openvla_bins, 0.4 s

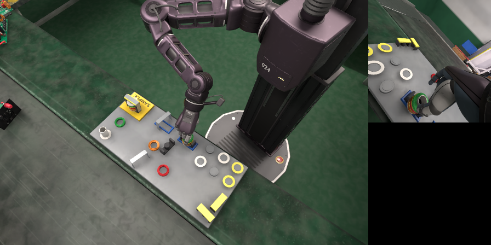R 20 46 856, 0 49 87, -42 79 -44, 33, tips 12 8 105, 13 70 106, 5 37 59, -8 34 52, -18 33 46. Base. Camera 1617, 0 -48 -87

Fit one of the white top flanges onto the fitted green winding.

132 131 118 128 128 128 102 128 129 128 128 128 128 128 128 130 128 128 130 128 127 129 128 128 128
